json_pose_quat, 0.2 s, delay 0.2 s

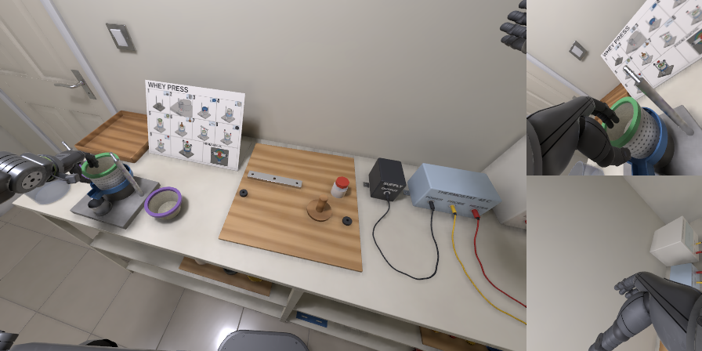R 518 -310 1444, 96 29 0, 28 -90 -33, 81, tips 13 -10 103, 18 89 104, 3 90 105, -11 90 102, -24 88 86. L 517 546 1033, 21 11 -97, -96 -13 -23, 40, tips 12 -13 105, 20 -66 105, 5 -66 105, -8 -34 55, -18 -33 50. Base. Camera 131 5 1495, 66 3 -75, 5 -100 0
{"right": {"position": [0.518, -0.310, 1.444], "rotation": [0.219, -0.706, 0.013, -0.674], "gripper": 0.081, "thumb": [0.013, -0.010, 0.103], "index": [0.018, 0.089, 0.104], "middle": [0.003, 0.090, 0.105], "ring": [-0.011, 0.090, 0.102], "little": [-0.024, 0.088, 0.086]}, "left": {"position": [0.517, 0.546, 1.033], "rotation": [0.114, -0.750, 0.650, -0.044], "gripper": 0.040, "thumb": [0.012, -0.013, 0.105], "index": [0.020, -0.066, 0.105], "middle": [0.005, -0.066, 0.105], "ring": [-0.008, -0.034, 0.055], "little": [-0.018, -0.033, 0.050]}, "base": [0.000, 0.000, 0.000]}

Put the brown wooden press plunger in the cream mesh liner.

{"right": {"rotation": [0.219, -0.705, 0.013, -0.674]}, "left": {"position": [0.515, 0.533, 1.135], "rotation": [0.116, -0.744, 0.656, -0.042], "gripper": 0.042, "thumb": [0.013, -0.012, 0.105], "index": [0.020, -0.067, 0.105], "middle": [0.005, -0.067, 0.105]}}
